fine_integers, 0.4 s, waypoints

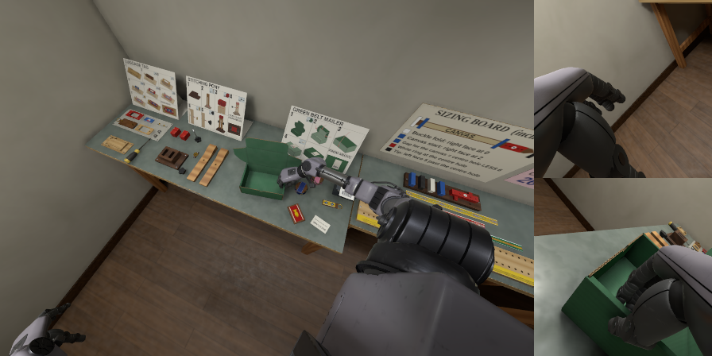R 377 -435 936, 11 9 -99, 78 62 14, 8, tips 16 35 124, 22 60 125, 5 56 126, -11 53 122, -29 52 109. L 592 425 1108, 0 0 -100, -100 0 0, 96, tips 15 12 123, 26 -105 124, 5 -106 125, -16 -106 122, -40 -102 103. Base. Head -52 62. Camera 199 -51 1802, 29 -37 -88, -79 -61 0
37732,-43524,93648,13370,27732,1928,765,1558,3515,12421,2155,5956,12549,500,5604,12576,-1127,5284,12197,-2913,5215,10930,59232,42493,110834,-22211,22213,-2,9600,1502,1197,12309,2592,-10542,12444,500,-10619,12530,-1612,-10634,12168,-3972,-10202,10318,0,0,0,-9142,10811

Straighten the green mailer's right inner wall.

37785,-43597,95537,13368,27712,1916,1896,1555,2794,12403,2260,6715,12564,500,6466,12587,-1232,6042,12108,-3142,6052,10929,59232,42489,110835,-22212,22213,-1,9600,1501,1197,12309,2592,-10542,12444,500,-10619,12530,-1612,-10634,12168,-3972,-10202,10318,-14,-2,0,-9142,10811
